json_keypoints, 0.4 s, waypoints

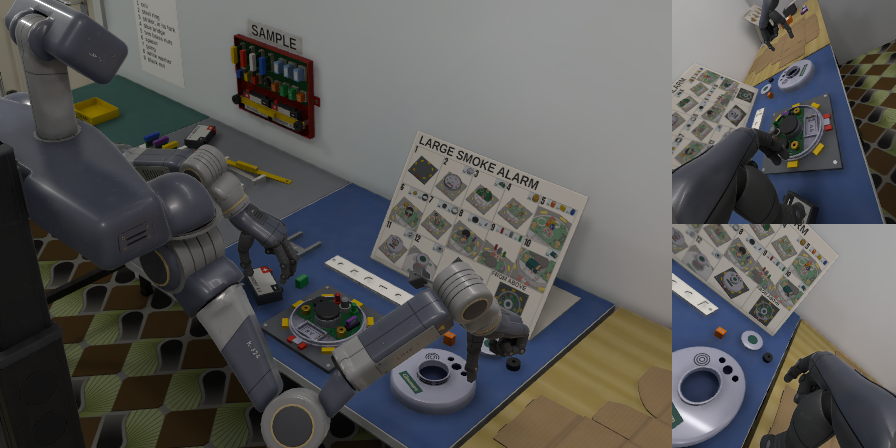R 428 -537 111, 0 0 -100, 100 0 0, 48, tips 15 3 125, 15 90 126, 6 43 74, -10 40 66, -21 39 60. L 374 -62 88, 2 -4 -100, -44 90 -4, 56, tips 15 -12 124, 23 -83 126, 6 -83 125, -10 -40 66, -22 -39 59. Base. Camera -545 -1124 1070, 61 59 -53, 69 -73 -1
{"right": {"points": [428.0, -537.6, 231.5, 393.6, -537.2, 111.5, 462.0, -537.5, 111.4], "thumb": [14.9, 3.5, 124.5], "index": [15.0, 90.3, 125.5], "middle": [6.5, 43.4, 74.0], "ring": [-9.8, 40.4, 65.9], "little": [-20.9, 38.7, 60.0]}, "left": {"points": [372.5, -57.7, 207.8, 357.7, -27.8, 86.4, 390.9, -96.4, 89.4], "thumb": [15.1, -11.5, 124.3], "index": [23.5, -82.7, 125.5], "middle": [6.4, -82.9, 125.5], "ring": [-9.8, -40.1, 65.7], "little": [-21.6, -39.3, 59.1]}, "base": [0.0, 0.0, 0.000]}

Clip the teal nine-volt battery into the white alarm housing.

{"right": {"points": [428.2, -537.6, 231.2, 393.7, -537.4, 111.3, 462.1, -537.8, 111.2], "thumb": [14.6, 3.4, 124.4], "index": [15.0, 90.5, 125.5], "middle": [6.5, 43.3, 74.0], "ring": [-9.9, 40.5, 65.6], "little": [-20.6, 38.6, 60.0]}, "left": {"points": [337.4, 8.5, 191.1, 338.9, 43.3, 70.1, 335.2, -33.1, 72.3], "thumb": [15.2, -10.9, 124.3], "index": [23.5, -82.5, 125.5], "middle": [6.4, -82.7, 125.4], "ring": [-9.9, -40.2, 65.8], "little": [-21.4, -39.3, 59.2]}}
